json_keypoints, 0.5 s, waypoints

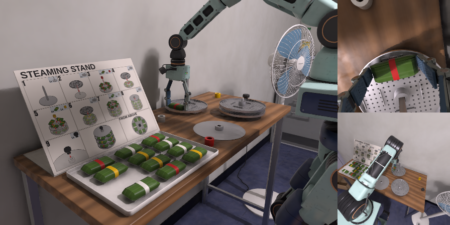R 619 -63 40, 0 0 -100, 99 -10 0, 94. Base. Camera 11 917 379, 53 -79 -31, -83 -56 1
{"arm": {"points": [618.7, -62.1, 159.5, 562.1, -56.7, 39.5, 675.2, -68.3, 39.5]}, "base": [0.0, 0.0, 0.000]}

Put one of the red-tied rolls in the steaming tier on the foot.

{"arm": {"points": [619.1, -62.1, 165.6, 561.5, -56.6, 45.6, 676.8, -68.5, 45.7]}}
